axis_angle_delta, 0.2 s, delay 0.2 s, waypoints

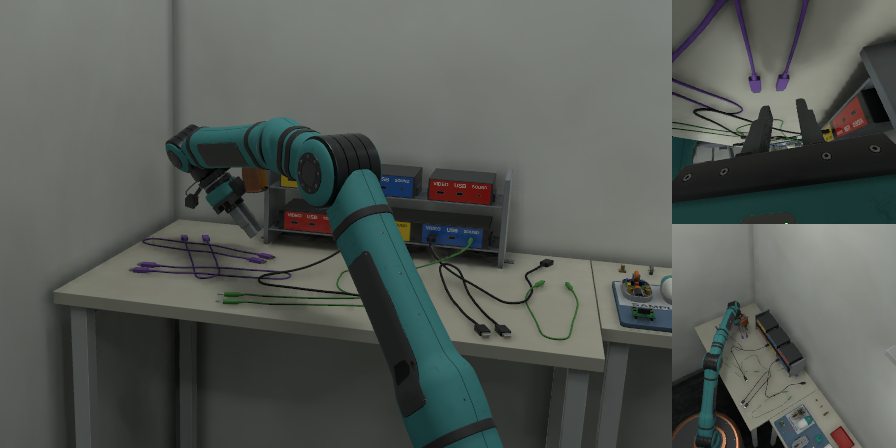R 702 558 64, 5 -64 -76, 100 7 1, 31. Camera -1082 0 565, 95 20 -25, 21 -98 4

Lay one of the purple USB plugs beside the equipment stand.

position: -0.5 -0.6 -0.1; rotation: 0.04 0.05 -1.00 7.0
